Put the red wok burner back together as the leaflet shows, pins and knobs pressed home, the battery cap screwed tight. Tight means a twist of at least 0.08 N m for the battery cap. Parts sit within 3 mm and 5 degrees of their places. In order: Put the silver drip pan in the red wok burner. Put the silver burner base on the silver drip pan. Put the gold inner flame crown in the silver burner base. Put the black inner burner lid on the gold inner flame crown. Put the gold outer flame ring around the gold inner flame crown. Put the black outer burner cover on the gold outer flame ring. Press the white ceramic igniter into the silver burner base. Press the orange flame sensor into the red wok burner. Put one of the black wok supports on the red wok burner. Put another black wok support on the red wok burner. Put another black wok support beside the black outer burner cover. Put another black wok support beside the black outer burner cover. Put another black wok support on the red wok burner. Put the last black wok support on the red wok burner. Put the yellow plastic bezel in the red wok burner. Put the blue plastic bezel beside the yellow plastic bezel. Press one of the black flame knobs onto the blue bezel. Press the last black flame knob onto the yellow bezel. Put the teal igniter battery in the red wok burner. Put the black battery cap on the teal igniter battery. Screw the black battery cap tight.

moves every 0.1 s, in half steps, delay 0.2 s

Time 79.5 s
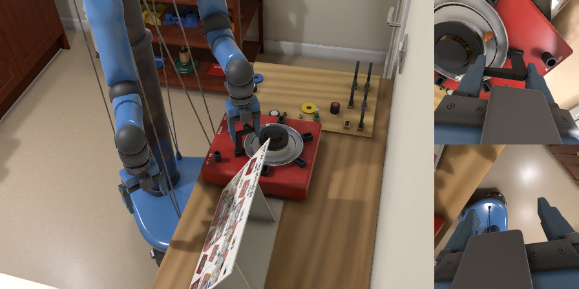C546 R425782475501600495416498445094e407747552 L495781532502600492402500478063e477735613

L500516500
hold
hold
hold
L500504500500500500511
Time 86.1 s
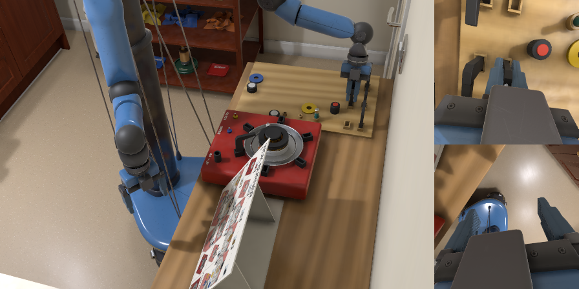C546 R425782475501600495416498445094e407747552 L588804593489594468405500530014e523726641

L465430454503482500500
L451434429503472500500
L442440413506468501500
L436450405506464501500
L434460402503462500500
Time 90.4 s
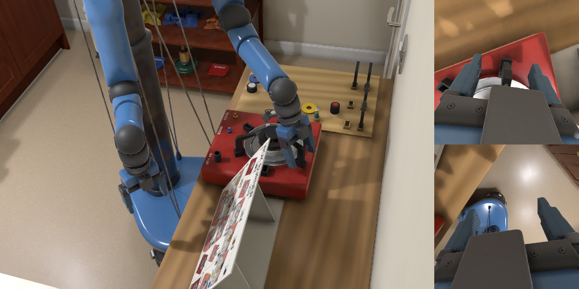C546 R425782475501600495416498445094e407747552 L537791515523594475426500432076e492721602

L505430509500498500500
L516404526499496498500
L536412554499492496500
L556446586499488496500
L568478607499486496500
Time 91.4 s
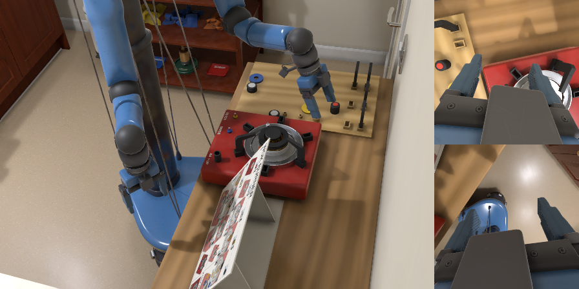C546 R425782475501600495416498445094e407747552 L556769545532592476437502422076e494736623

L573500613497484493500
L573498613497484493500
L573498613497484493500
L573498613495484491500
L572502611495484491500
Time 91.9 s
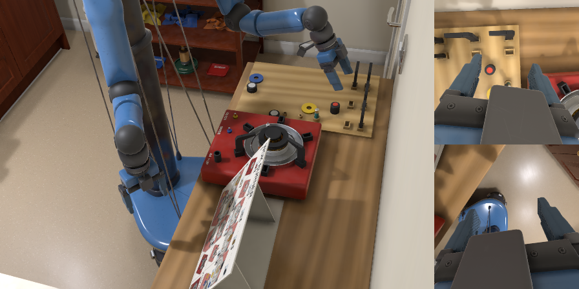C546 R425782475501600495416498445094e407747552 L578769579542588479451503413076e495742639

L571508610497484493500
L570524608497484493500
L566544604494486492500
L557556590495488494500
L541560567496490495500
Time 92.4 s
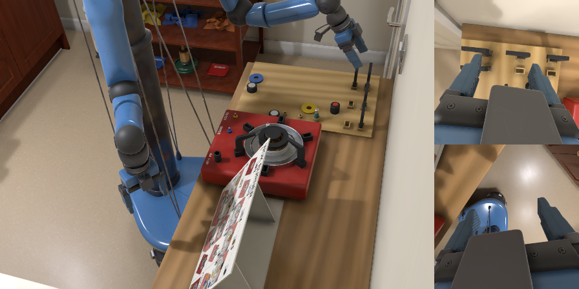C546 R425782475501600495416498445094e407747552 L598773610551584482465501406076e497744650

L526548541499494496500
L510524515
hold
hold
hold
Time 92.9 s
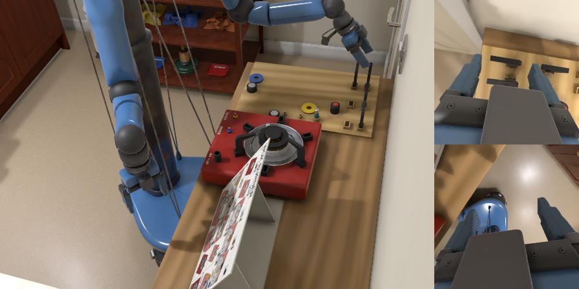C546 R425782475501600495416498445094e407747552 L606784623555582483470500405076e498745655

hold
L506520498
L513540494498500501500
L518546493
L516542495
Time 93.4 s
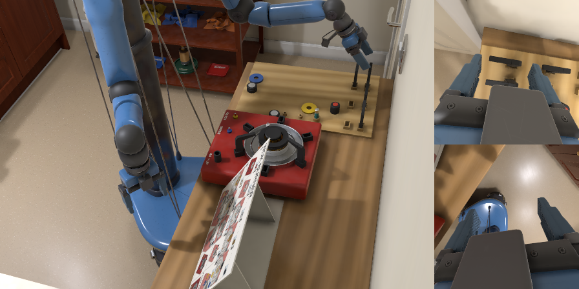C546 R425782475501600495416498445094e407747552 L607787622555582483470500405076e498744655

L512536496
L510528497
L504516499
hold
hold
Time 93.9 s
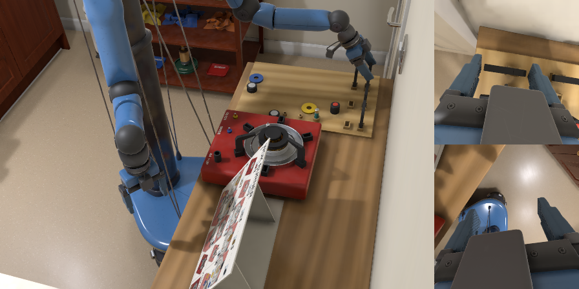C546 R425782475501600495416498445094e407747552 L611797621554582483470500405076e502743653

hold
L500500500500500500460
L500500500500500500460
L500500500500500500460
hold
L500498500500500500460
L500498500500500500490
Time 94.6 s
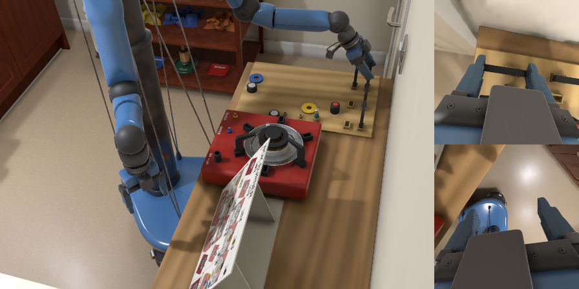C546 R425782475501600495416498445094e407747552 L611798621554582483470500405063e502743653

L500494500500500500490
L500470500500500500490
L496440498
L485416484
L470402470
L458394457
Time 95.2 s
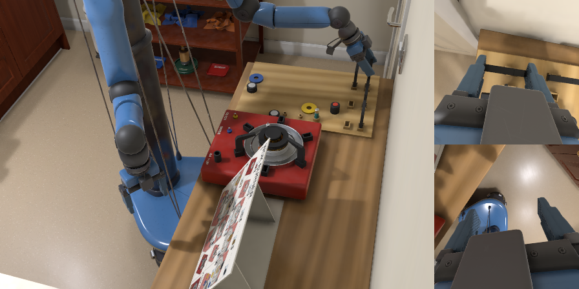C546 R425782475501600495416498445094e407747552 L611791621554582483470500405063e502743653

L449392446
L439400434
L431416424
L422444414
L413468406
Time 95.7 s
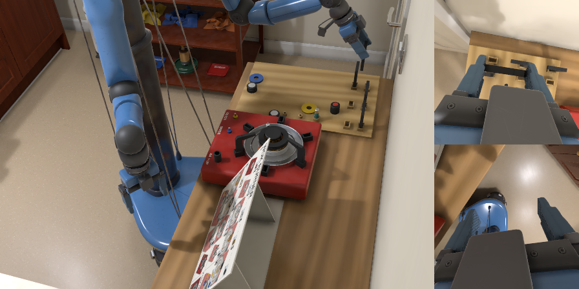C546 R425782475501600495416498445094e407747552 L598764608555582483470500405063e498743649

L408486402
L408496402
L408500402
L408498402
L408498402
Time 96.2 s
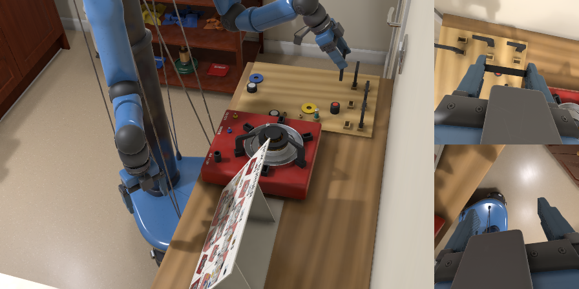C546 R425782475501600495416498445094e407747552 L575755583555582483470500404063e491744641

L408500402
L408498402
L409500404
L409500404
L409504404
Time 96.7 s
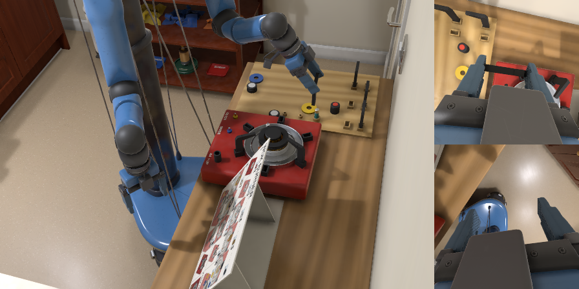C546 R425782475501600495416498445094e407747552 L550756556555582483471500404063e484742629

L410516405
L413534408
L418556415
L428572424
L444574440
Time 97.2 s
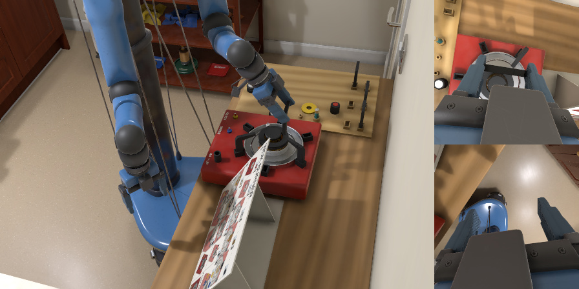C546 R425782475501600495416498445094e407747552 L525760529555582483471500404063e477735614

L462566459
L479540481
L495514497
hold
hold
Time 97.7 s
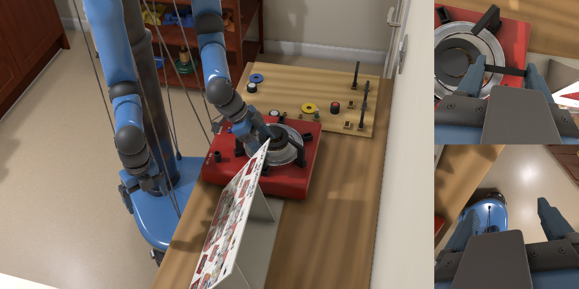C546 R425782475501600495416498445094e407747552 L511777515555582483470500404063e471728604

hold
hold
L502512499499500498500
L502524499497500497500
L501528502
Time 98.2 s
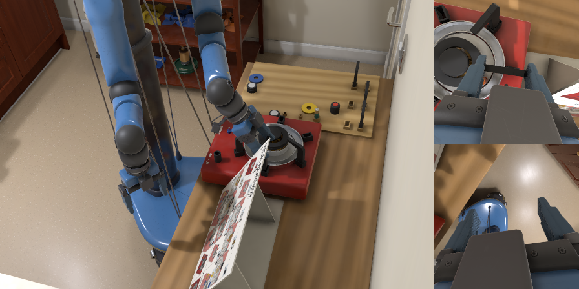C546 R425782475501600495416498445094e407747552 L511777515554582483470500405063e472729605

L498526501
L498516501
hold
hold
L500502500500500500513
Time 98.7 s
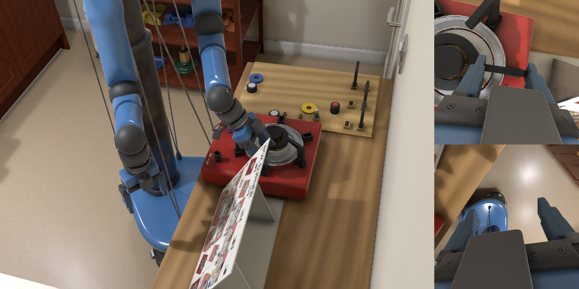C546 R425782475501600495416498445094e407747552 L512784515556581482470499405063e471729605

hold
hold
hold
hold
hold
L500484500
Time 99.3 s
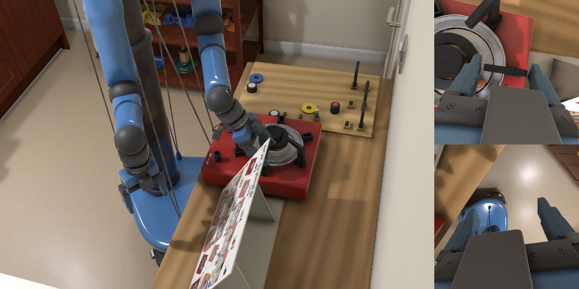C546 R425782475501600495416498445094e407747552 L512784515556581482470499405076e471729605

L501458502
L510436515503500503500
L529424539503500507500
L552438564503500510500
L569470585504500515500
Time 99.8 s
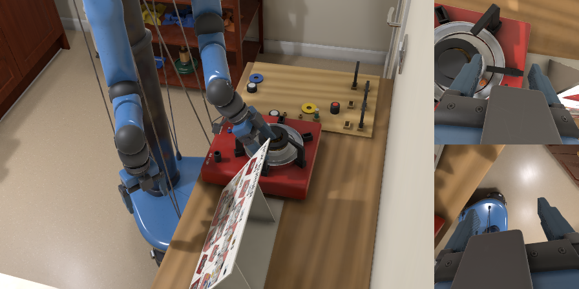C546 R424782475501600495416498445094e407747552 L512776516555582482470499405076e472730606

L579494601507500518500
L581500604507500518500
L583502603507500518500
L580502602507500518500
L579502601507498518500
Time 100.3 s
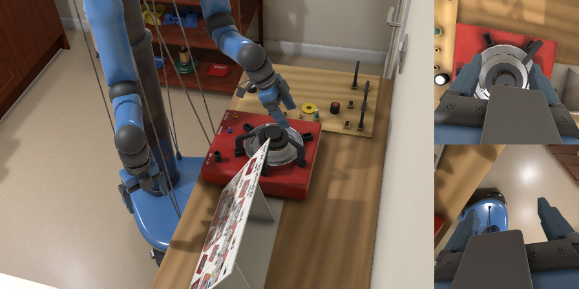C546 R425782475501600495416498445094e407747552 L531767539543589485470499405076e481738620

L579502601507498518500
L579502601508500517500
L579502601508500517500
L579500601507500518500
L580500602507500518500
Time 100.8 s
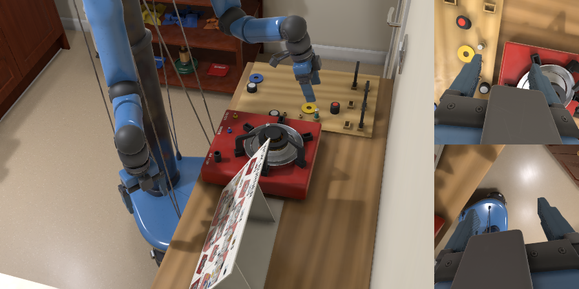C546 R424782475501600495416498445094e407747552 L553768567527596491470499405076e491741631

L579500601505500516500
L579500601505498516500
L579506601507498518500
L578516599507500518500
L575532596507500515500
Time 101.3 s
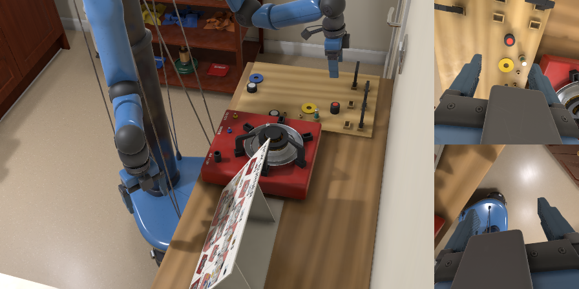C546 R425782475501600495416498445094e407747552 L575768595510599496470499405076e506737638

L571548591507500515500
L560558577506500513500
L547562558505500509500
L529548536503500503500
L511520514
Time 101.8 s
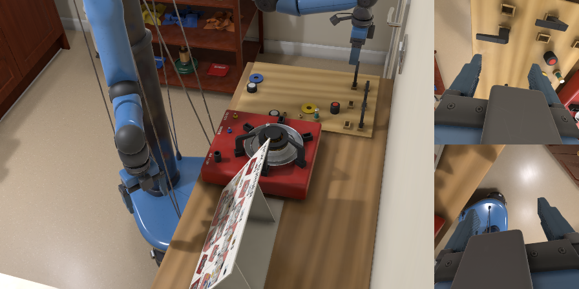C546 R425782475501600495416498445094e407747552 L594779620494600501470499405076e523728645

L500504500
hold
L499500498500500500500
hold
hold
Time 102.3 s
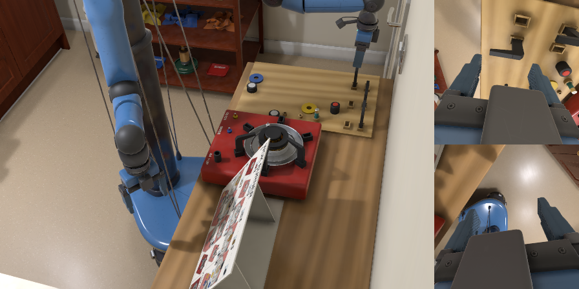C546 R425782475501600495416498445094e407747552 L598785625492600502470500405076e526726646

L500520500
L499542498
L497548500
L500542500
L500538500
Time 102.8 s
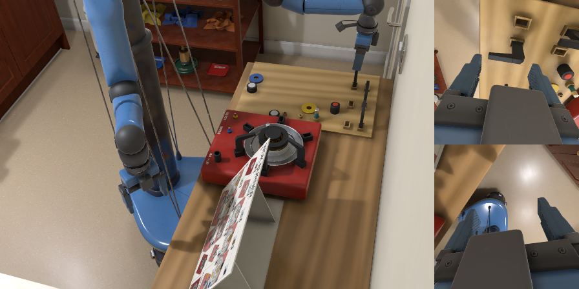C546 R425782475501600495416498445094e407747552 L598790625492600502470500405076e527725646

L500532500
L500518500
hold
hold
hold
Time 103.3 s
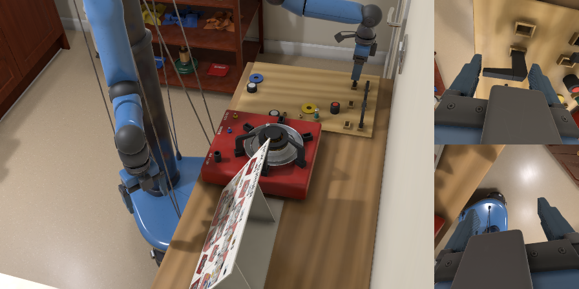C546 R425782475501600495416498445094e407747552 L598799625492600502470500405076e528724645

hold
L500500500500500500460
L500500500500500500460
L500498500500500500460
hold
L498500501500500500460
L500500500500500500490
L500484500500500500490
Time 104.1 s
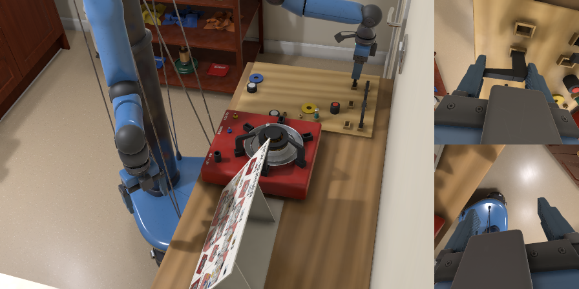C546 R425782475501600495416498445094e407747552 L598799625492600502470500405063e528724645

L500456500500500500490
L490436490500514500500
L469430474497538500500
L448436455494560499500
L432442442493578498500
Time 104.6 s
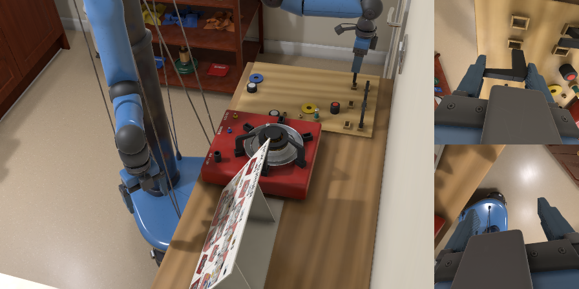C546 R425782475501600495416498445094e407747552 L596789623492600503462500407063e526726646

L426450434493588495500
L427456433493590488500
L427466433491590486500
L427476433494590487500
L427486433497590490500
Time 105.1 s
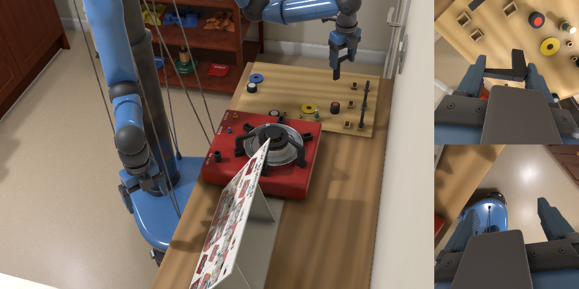C546 R425782475501600495416498445094e407747552 L578775606501600500408501460063e511736642

L426494434499590493500
L426498434501590492500
L426500434504590492500
L426500434505590493500
L426498434505588493500
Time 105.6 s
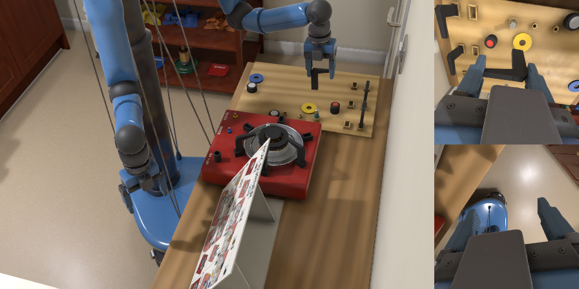C546 R425782475501600495416498445094e407747552 L558773588508600495410509544063e497742639

L426498437506588495500
L424500435509590495500
L424500435509590495500
L424500435509590495500
L435512445509578495500
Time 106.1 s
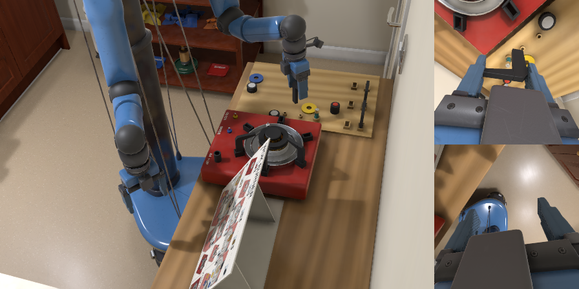C546 R425782475501600495416498445094e407747552 L537773570509599495475507597063e489743634

L452532459509558498500
L470536478507536502500
L488518492
hold
L501498502500500500500
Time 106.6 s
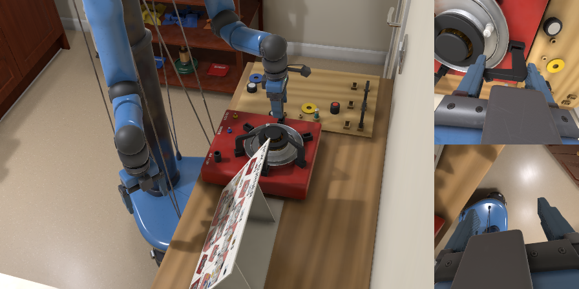C546 R424782475501600495416498445094e407747552 L523779558508600498530500595063e484742629

hold
hold
L500510500
L500522500
L500528503
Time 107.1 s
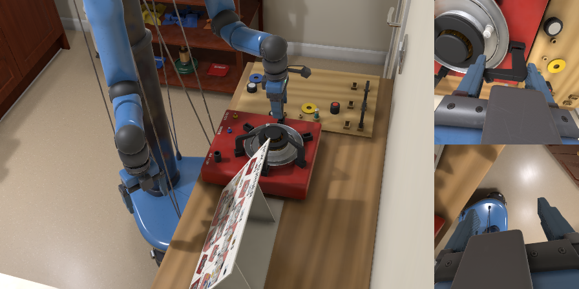C546 R425782475501600495416498445094e407747552 L524779558508600498530500595063e484742628

L498526501
L500516500
hold
hold
L500502500500500500513
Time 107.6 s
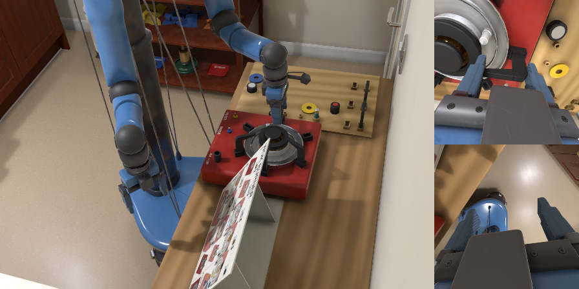C546 R425782475501600495416498445094e407747552 L524785558508600498530499595063e483742629

hold
hold
hold
hold
hold
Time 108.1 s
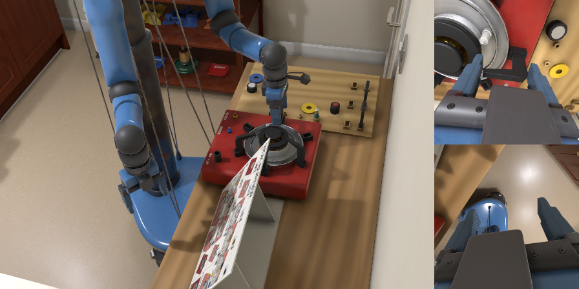C546 R425782475501600495416498445094e407747552 L524786558508600498530499595076e483742629

L500484500
L500458500
L511434501495486497500
L528422503488464494500
L546436509487442497500
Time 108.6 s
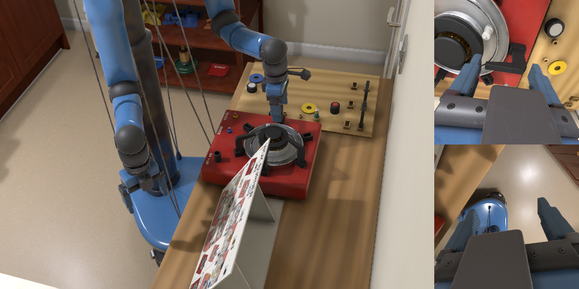C546 R425782475501600495416498445094e407747552 L524779558509600497529500596076e484742629

L560466513491424502500
L565490514493414503500
L568500514494412502500
L567500513491410502500
L565500514487412500500
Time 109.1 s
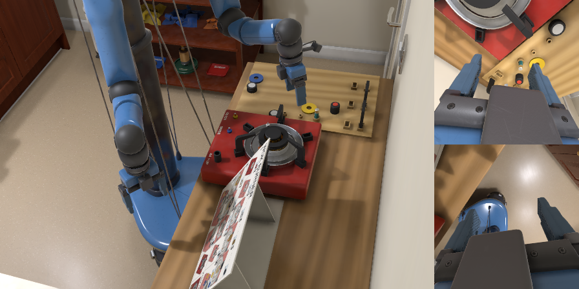C546 R425782475501600495416498445094e407747552 L538769561512599495465509593076e489739627

L565498514486412499500
L565498514486412499500
L567498513484412500500
L568500514484412500500
L567502513482412499500
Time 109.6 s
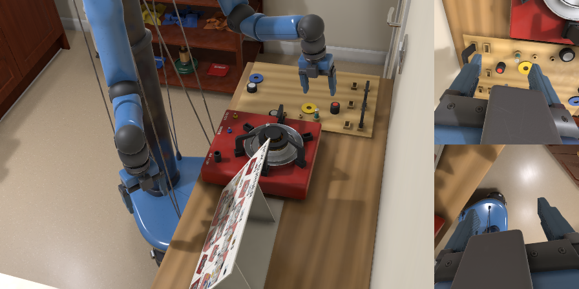C546 R424782475501600495416498445094e407747552 L557769565516599495407517534076e498736626

L567510513482412499500
L567516513482412499500
L565526514480414501500
L567532516480414501500
L568538514477412500500
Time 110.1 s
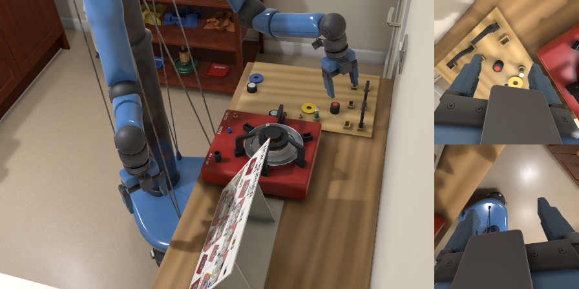C546 R425782475501600495416498445094e407747552 L576772568521598494414515451076e506732625

L560540511480422501500
L546546509484440500500
L531536506489460499500
hold
L500500500
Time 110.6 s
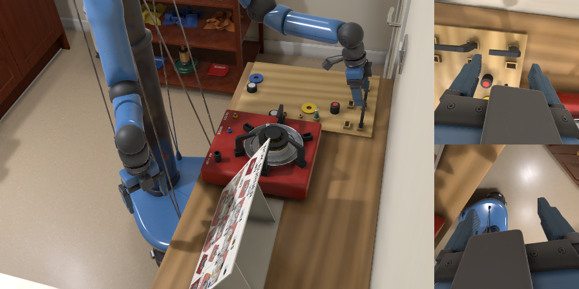C546 R425782475501600495416498445094e407747552 L591782571524597493463502407076e514727625

L497500500500500500500
L497500500
hold
L502512499
L504534499
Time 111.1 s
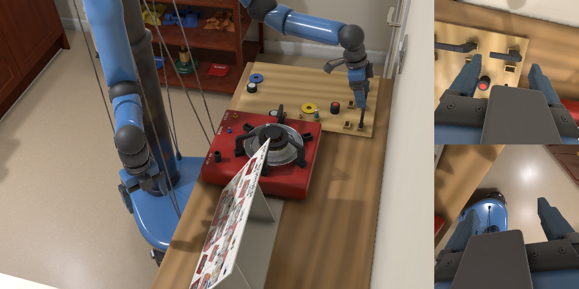C546 R424782475501600495416498445094e407747552 L592784572525597493470500405076e515726625

L507546499
L507546499
L507540497
L506536498
L503526500
